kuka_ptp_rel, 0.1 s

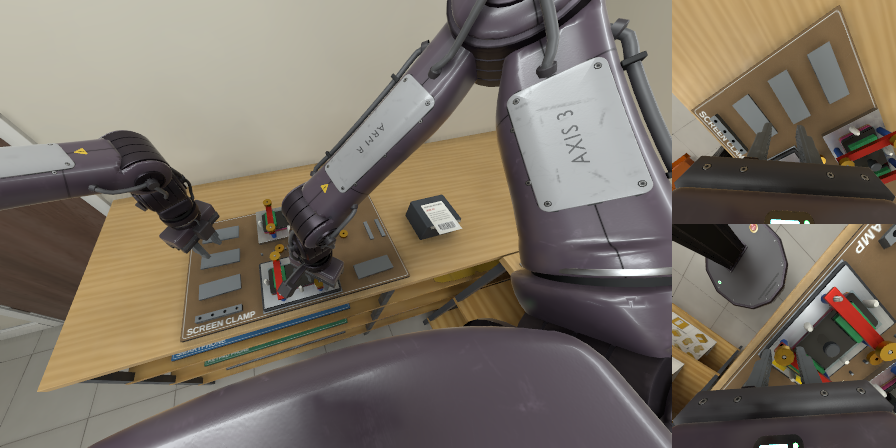R joints 124 4 -134 122 -39 10 -118, 346 -39 81, 1 0 -100, 69 72 0, 34. L joints 117 36 -132 101 -62 17 -156, 496 212 118, 0 0 -100, 80 -60 0, 34. Torso joints 770. Base. Camera 127 -19 621, 57 -16 -81, -27 -96 0

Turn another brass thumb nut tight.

R: PTP_REL {A1 0.18, A2 -0.06, A3 0.03, A4 0.11, A5 -0.02, A6 0.06, A7 -0.39}
R: GRIP(0.3)
